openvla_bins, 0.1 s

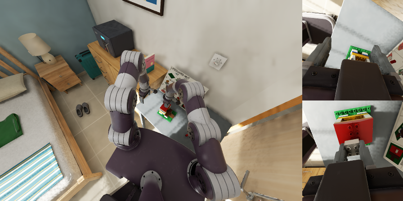R 142 37 890, 1 55 84, 60 -67 43, 31. L -49 -23 877, 0 52 85, 51 -73 45, 94. Base. Camera 935, 0 -53 -85

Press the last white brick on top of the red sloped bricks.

127 128 132 129 130 129 56 128 128 128 128 128 128 255 128 128 128
